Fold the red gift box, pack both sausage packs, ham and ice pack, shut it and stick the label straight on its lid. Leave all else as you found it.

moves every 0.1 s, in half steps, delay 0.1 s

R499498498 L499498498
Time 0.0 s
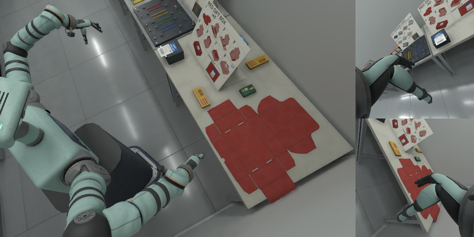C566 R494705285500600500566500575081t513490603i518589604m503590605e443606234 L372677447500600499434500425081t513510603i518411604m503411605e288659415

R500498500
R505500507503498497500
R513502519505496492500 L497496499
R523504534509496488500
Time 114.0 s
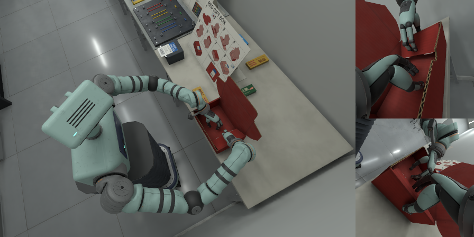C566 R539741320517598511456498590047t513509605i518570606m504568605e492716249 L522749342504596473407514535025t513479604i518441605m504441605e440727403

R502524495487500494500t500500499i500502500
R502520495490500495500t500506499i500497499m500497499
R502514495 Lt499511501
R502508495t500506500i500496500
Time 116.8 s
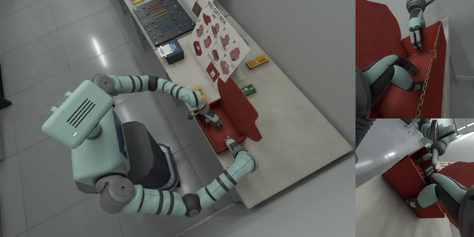C566 R541746315513597521457486589019t513526604i518557605m503557606e489719246 L521749342503596473407513535026t514480604i518441605m504441605e440727403

Rt502524490i499487496 Lt497500500
Rt503526489i500486495m500489496 Lt497500500
R498500501t503525489
R497506503t502519492i500492497m500492497 Lt497500500
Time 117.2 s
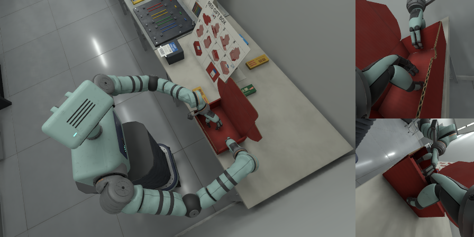C566 R541746315513597521457487589012t513528603i517552604m504553605e489719246 L522749341503596473407513535027t513480605i518441605m504441605e440727403

R497512503t501514495i500496499m500495498
R498518505t501511497i500498500m500497499
R498520505t501509497i500499500
Rt502508498i499500500m500498499
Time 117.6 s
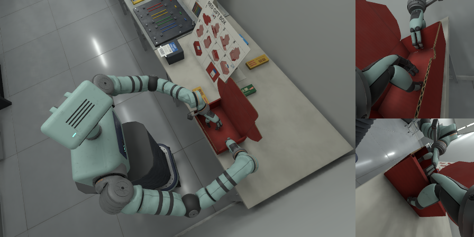C566 R541748314514597521457486589010t512529603i518551604m503551605e489720246 L521749341503596473407513535026t512480604i518441605m504441605e440727403

Rt503507498i500501500
hold
Rt502506498m500499500
Rt503517494i500492498m501496499
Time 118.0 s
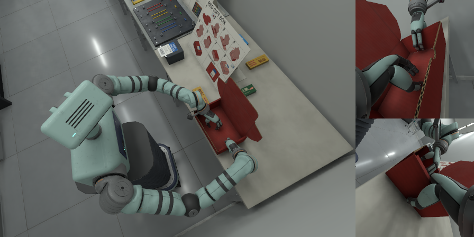C566 R541749314514597521457487589012t512528603i517553604m503551605e489720247 L521749341503596473407513535026t513480604i518441605m504441605e440727403

R498502505498500501500t505528487i499485494m501492497
R498498505496500499500t506531484i499484493m501490496 Lt497500501
R498496505496500499500t506532483i499484493m500490496
R496494506497500499500i500487494
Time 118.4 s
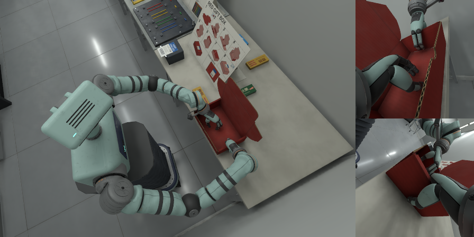C566 R541749314514597519457489590004t512530603i516547602m504547604e489720247 L522749341503596473407513535027t513481605i518441605m504441605e440727403

R496492508497498499500i501489495m500494498
R496490508497498499500 Lt498499500
hold
Rt505530483m500494497 Lt498498500
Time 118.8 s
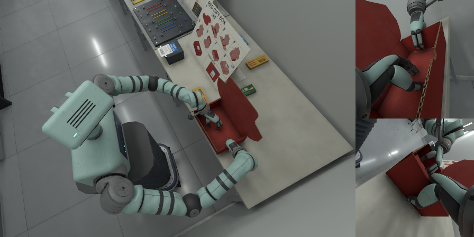C566 R542749314515597516456492590004t513531603i517547603m504548604e490719247 L522749341503596473407513535027t513481605i518441605m504441605e440727403

hold
Lt497498500
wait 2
R496500506505500502500t505527486i499490496m500495498
R496508506508500505500t504520491i500495498m500498499 Lt497498499
R495514504510500505500t503515494i500499500m500499500
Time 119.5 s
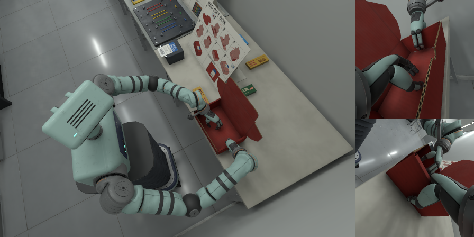C566 R542749314514597519457489589004t512531603i517547603m503548604e489719246 L522749341503596473407513535027t513480605i518441605m504441605e440727403

R497520503510500505500t503512496i500501500m500501500
R497526503511500507500t504510497i500503501m500502501 Lt498498500
R499532503511500507500t502507498i500502500m500499499
R500532500t502508498i500502500m500499499 Lt498500501
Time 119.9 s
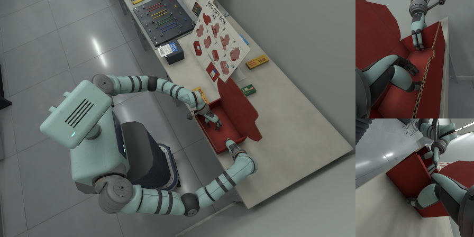C566 R541750315512596524458483589010t511526604i517549604m503549605e489720247 L521749341504596473407513535025t513478604i518441605m504441605e440727403

Rt502508498i500502500
Rt502507499i500502501m500501500 Lt498502501
hold
Rt503506499i500501501 Lt498503501
R506502500500500500500 L506502500
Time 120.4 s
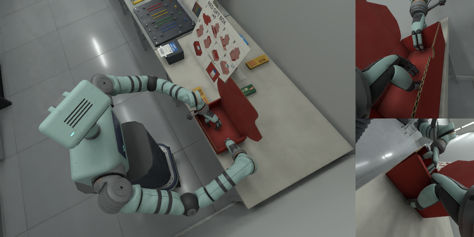C566 R541750315511596525458482589012t510526604i517552604m503548604e488721247 L521749342504596472407514535024t512477604i518441605m504441605e440727403

hold
L504504499500500500500t498503500
L496504499
hold
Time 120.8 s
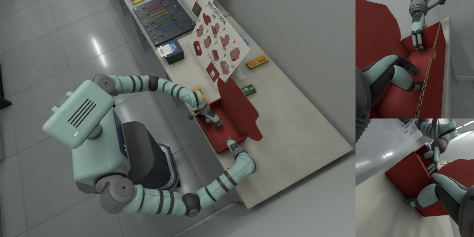C566 R542749315512597523459484590011t512526604i517552605m503549604e489720247 L522749341503596473407513535026t513480605i518441605m504441605e441727403

hold
hold
hold
Lt498503500
hold
Lt499503501
hold
hold
hold
Lt499504500
Rt501505499
hold
hold
Lt499504501
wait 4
Lt500505500
hold
hold
hold
Lt499505501
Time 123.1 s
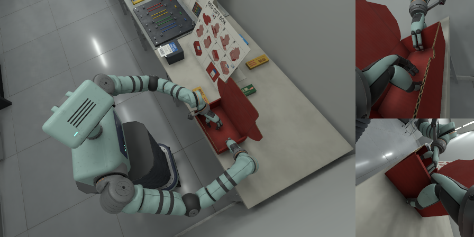C566 R542749315512596524459483590012t512526604i517552605m503549604e489720246 L522749341504596472407513535026t513480604i518441605m504441605e440727403

hold
hold
hold
hold
hold
hold
hold
hold
hold
Lt500505501
hold
hold
hold
hold
hold
hold
hold
hold
hold
hold
hold
hold
hold
hold
hold
hold
Lt499506501
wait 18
Lt499507500
hold
hold
hold
hold
Lt500504501
hold
Lt500503501
hold
Lt500503500
Lt500502500
R497498499t501503499i500502500m500502501
R497490499t501498500i500504500m500506501
R497484499t501495500i500506500m500509501 Lt500501501
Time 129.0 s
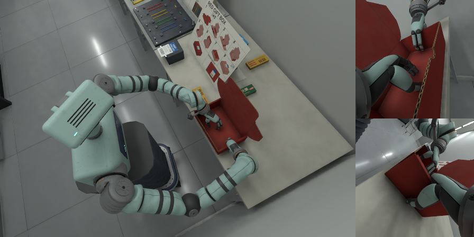C566 R542749315512596524459483590013t512525604i517553605m503550604e489720246 L522749341503596473407513535028t513481604i518441605m504441605e440727403

R497476497t500495501i500505501m500508501
R492454490t500496500m500505500 L498496501t500500501
R489432481t500498500 L498486501
R487418475501500502500 L497456503t500499500
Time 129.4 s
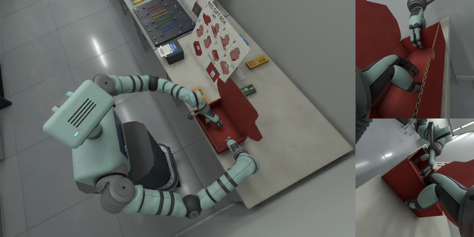C566 R541743314512596524459482589025t513521605i517558605m503558605e489719244 L522748342503596473407513535028t513482605i518441605m504441605e440726404

R486412473501502502500 L496424508
R484416468499514503500 L495412517502498499500
R482426462498528505500 L492418524505494502500
R486454473498522505500 L482436538514486503500
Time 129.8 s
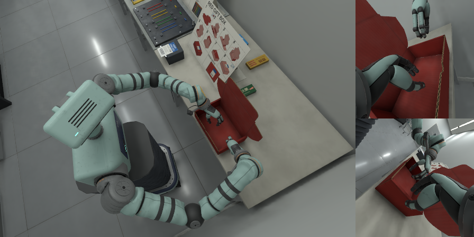C566 R539726308512596523463482591026t513520604i517559606m503559605e491712235 L522735343504596473407513534027t513481605i518441605m504441605e444720407

R495482491 L471456555520478503500
L464474571525470506500
R499498503 L458488583531464508500
L459498585532462507500
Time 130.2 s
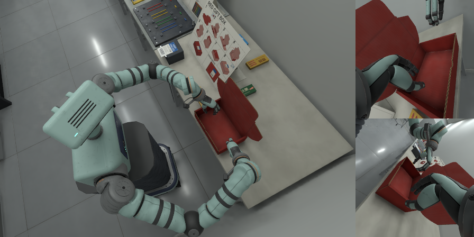C566 R537720304512597521473483595026t513520604i517559606m503559605e491709230 L515725357504599490402505517027t513481605i518441605m504441605e443709418

L464502583532460507500
L474512582530458506500e492480518
L485522580526456507500e495492508
L495530579524454506500e499494503
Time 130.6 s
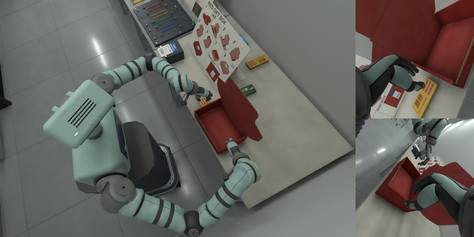C566 R537720304512597521472483595026t513520604i517559606m503559605e491709230 L509726374500599511400501491027t513481605i518441605m504441605e440705422

L501534572521456505500
L502524546514470503500
L500508517
hold
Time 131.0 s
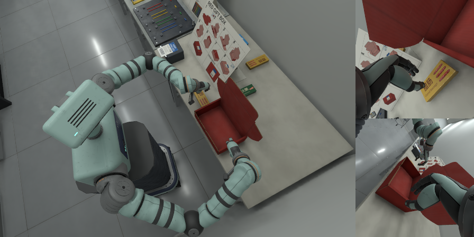C566 R537720304512597521472483595026t513520604i517559606m503559605e491709230 L509733389490597523408500462027t513481605i518441605m504441605e440704423

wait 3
R497496499
hold
hold
L494526500t500501499i500498500m500498500
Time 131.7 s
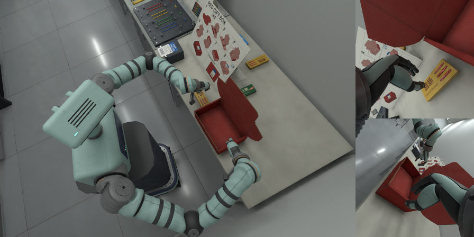C566 R537720304512597521472483595026t513520604i517559606m503559605e490709230 L509733389490597524408500462027t513481605i518441605m504441605e440704423

L492552501t500507499i500492500m500493500
L492558501t500513500i500487500m500488500
L496550501t500517500i500484500m500484500
L498540501t500518500i500483500m500483500
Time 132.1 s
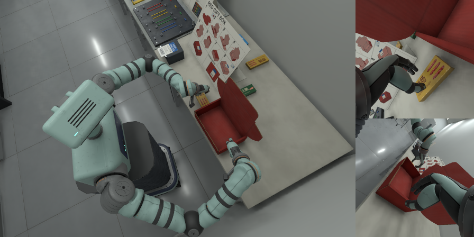C566 R537720304512597521472483595026t513520604i517559606m503559605e490709230 L508742389490597524408500462040t513487604i518434605m504434605e438709422

L497530499m500488500
L497516499
L497504499500500500500
hold
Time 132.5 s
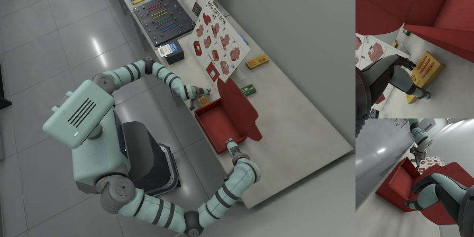C566 R537720304512597521472483595026t513520604i517559606m503559605e490709230 L508749389490597524408500462074t513504604i518417605m504418605e436712422

hold
Lt500497500i500503500m500503500
Lt500491500i500508500m500509500
Lt500488500i500512500m500512500
Lt500488500i500511500m500512500
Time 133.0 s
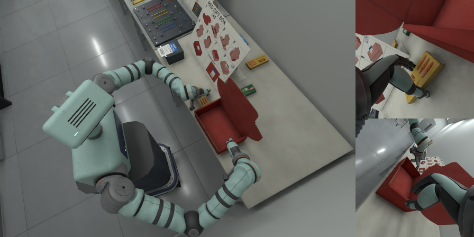C566 R537720304512597521472483595026t513520604i517559606m503559605e490709230 L508749389490597524408500462063t513499605i518423605m504423605e436712421

Lt500488500i500511500m500512500
Lt500499500i500499500m500499500
Lt500495500i500501500m500498500
Lt500489499i500504499m500500499
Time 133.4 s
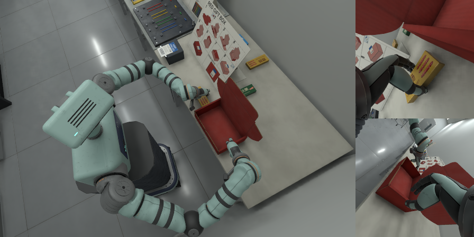C566 R537720304512597521472483595026t513520604i517559606m503559605e490709230 L508749389490597524408500462050t513493605i518430606m504430606e436712421

L498490501t500488499i500506499m500503499
L498460501t501486498i500510499m500507499
R496496499 L496426499i500511499m500507499
L492406495
